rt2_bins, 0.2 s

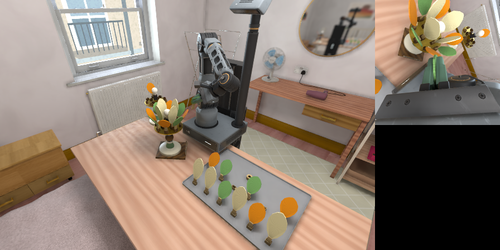R 253 90 1186, 27 -75 -60, -32 -66 68, 2. Base. Camera 859 657 1573, -58 -61 -54, -72 70 -1

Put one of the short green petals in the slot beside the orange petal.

0 124 90 133 128 125 100 247 128 128 128
